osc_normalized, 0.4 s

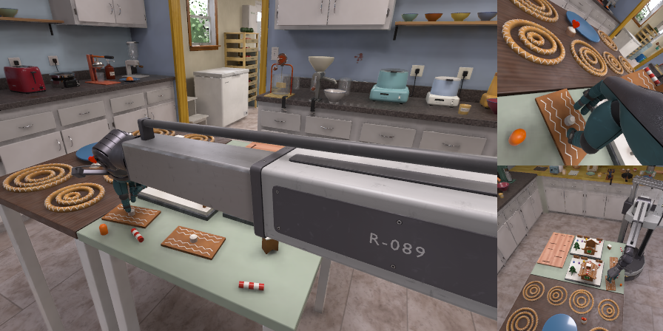R 895 98 32, 1 0 -100, 88 -48 1, 33, tips 14 24 122, 23 72 123, 6 72 123, -8 32 78, -18 32 70. Base. Camera 186 314 452, 66 -63 -41, -68 -73 1

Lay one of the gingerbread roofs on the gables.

[0.014, -0.008, -0.046, 0.002, 0.018, 0.000, 0.33, 0.006, 0.005, 0.000, 0.000, -0.019, 0.000, 0.000, 0.000, 0.000, 0.000, 0.000, 0.000, 0.000, 0.000, 0.000, 0.000, 0.000, 0.000]
